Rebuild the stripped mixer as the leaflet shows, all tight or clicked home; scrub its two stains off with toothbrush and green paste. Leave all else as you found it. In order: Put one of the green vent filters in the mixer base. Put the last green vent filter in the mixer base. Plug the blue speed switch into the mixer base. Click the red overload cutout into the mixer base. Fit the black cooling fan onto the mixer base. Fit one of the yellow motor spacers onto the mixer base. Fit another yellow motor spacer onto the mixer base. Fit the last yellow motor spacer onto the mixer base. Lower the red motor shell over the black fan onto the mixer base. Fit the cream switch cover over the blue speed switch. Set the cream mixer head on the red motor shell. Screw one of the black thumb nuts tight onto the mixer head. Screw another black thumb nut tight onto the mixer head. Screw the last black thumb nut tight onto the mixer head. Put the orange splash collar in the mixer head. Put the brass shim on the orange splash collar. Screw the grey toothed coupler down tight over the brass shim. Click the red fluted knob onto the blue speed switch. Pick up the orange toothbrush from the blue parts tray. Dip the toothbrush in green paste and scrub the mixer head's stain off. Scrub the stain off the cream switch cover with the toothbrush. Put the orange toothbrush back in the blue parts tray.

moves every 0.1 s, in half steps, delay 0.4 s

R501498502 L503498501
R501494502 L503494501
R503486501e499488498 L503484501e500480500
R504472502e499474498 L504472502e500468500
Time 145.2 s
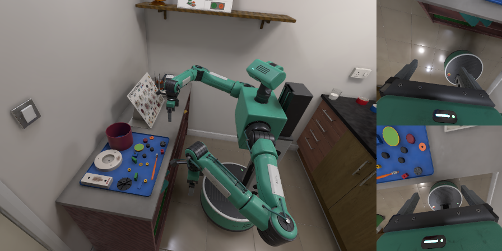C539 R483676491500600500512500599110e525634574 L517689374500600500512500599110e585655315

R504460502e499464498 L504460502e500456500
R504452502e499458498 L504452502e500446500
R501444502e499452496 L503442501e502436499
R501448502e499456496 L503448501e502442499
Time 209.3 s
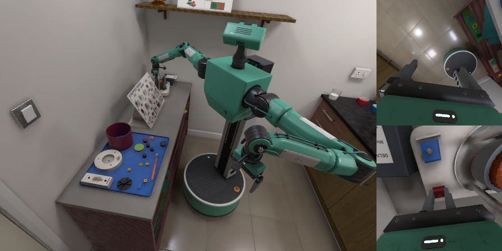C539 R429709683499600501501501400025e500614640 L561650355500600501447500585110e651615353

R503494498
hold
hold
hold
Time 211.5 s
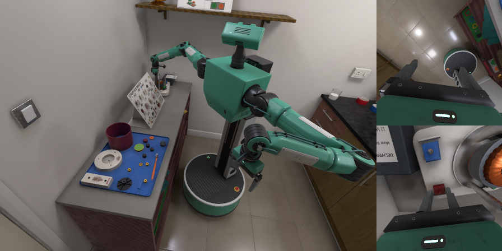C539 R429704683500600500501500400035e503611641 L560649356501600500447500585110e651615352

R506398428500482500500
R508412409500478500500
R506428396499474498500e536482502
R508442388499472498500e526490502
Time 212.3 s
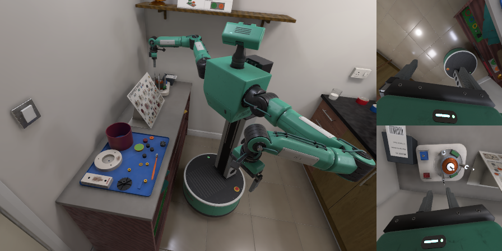C539 R430661662500600501519501402035e521599644 L561649356501600500447500585110e651615353

R509482372497470499500
R509486372497468499500
R509490375497468499500e463514496
R509494375497470499500e455518495
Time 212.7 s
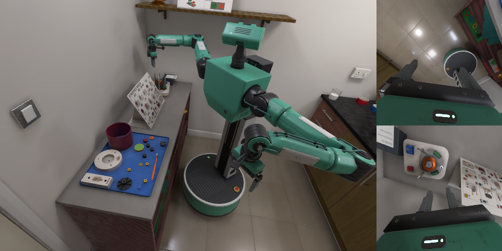C539 R431652636500600501539501408035e524597644 L561649356501600500447500585110e651615353

R508496373497470499500e442516489
R508500373499470498500e432520486
R509502375499470498500e424526482
R508504378500470500500
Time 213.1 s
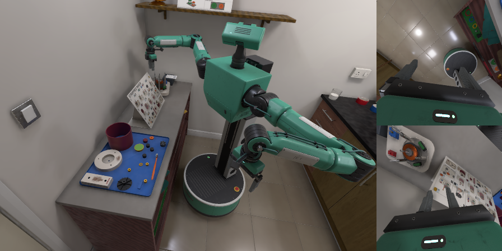C539 R432649609500600501559501420035e519598643 L561649356501600500447500585110e651615353

R507506383498470501500
R508506402497476499500
R508504427499482498500
R505502455500488500500
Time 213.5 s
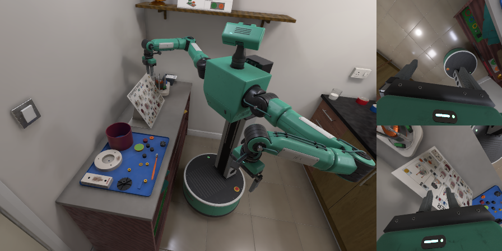C539 R434648582500600501576500435035e505602641 L561649356501600500447500585110e651615353

R502500482498496501500
hold
R502498503
hold
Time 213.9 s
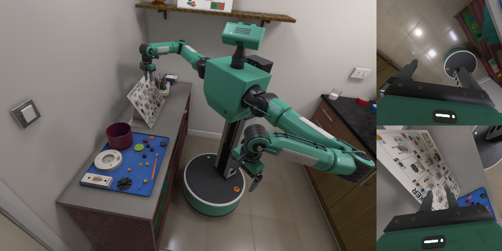C539 R435650560501600500587500450035e489608634 L560649356501600500447500585110e651616352

hold
hold
R501500504
hold
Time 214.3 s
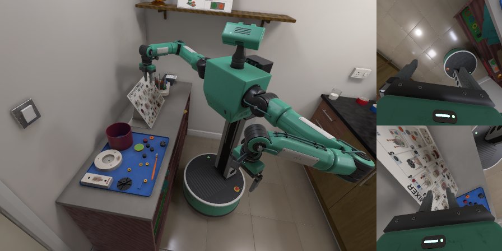C539 R435650557500600500588500452035e487608633 L561649356500600500447500585110e651616352

hold
hold
B501501500
B507506500
B518514500
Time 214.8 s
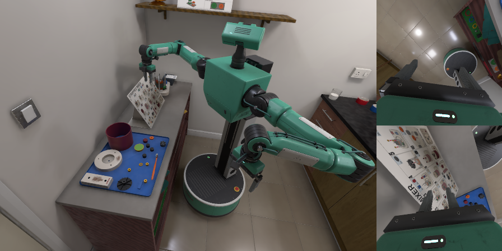C539 R435650558500600500588500452035e488608634 L561649356501600500447500585110e651616353

B529523499
B538531499
B543535499
B546537499
